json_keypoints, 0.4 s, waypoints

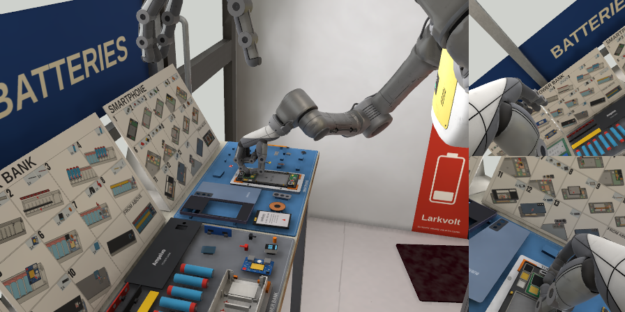R 566 -66 877, 5 17 -98, 100 -5 4, 0, tips 19 43 120, 19 59 122, 7 47 74, -11 44 66. L 482 506 1346, 0 0 -100, -100 0 0, 104, tips 9 10 133, 25 -112 135, 6 -113 135, -11 -113 131. Base. Camera 299 1017 1464, 25 -87 -43, -96 -27 -1
{"right": {"points": [560.8, -87.2, 994.8, 556.4, -65.7, 876.4, 576.4, -66.7, 877.2], "thumb": [18.6, 43.2, 120.4], "index": [19.5, 59.5, 121.5], "middle": [7.1, 46.7, 74.2], "ring": [-10.6, 43.7, 66.2]}, "left": {"points": [481.9, 506.1, 1465.8, 419.9, 505.9, 1345.8, 543.6, 505.9, 1345.7], "thumb": [8.8, 9.9, 133.1], "index": [24.9, -112.5, 134.8], "middle": [6.5, -112.6, 135.3], "ring": [-11.4, -113.3, 131.3]}, "base": [0.0, 0.0, 0.000]}

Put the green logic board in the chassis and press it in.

{"right": {"points": [561.5, -87.0, 983.6, 556.2, -65.6, 865.2, 576.1, -66.6, 865.8], "thumb": [18.1, 43.2, 120.9], "index": [18.9, 59.1, 122.3], "middle": [7.1, 47.7, 72.8], "ring": [-10.6, 44.7, 64.4]}, "left": {"points": [483.0, 506.0, 1465.8, 420.9, 505.7, 1345.9, 544.6, 505.8, 1345.6]}, "base": [0.0, 0.2, 0.000]}
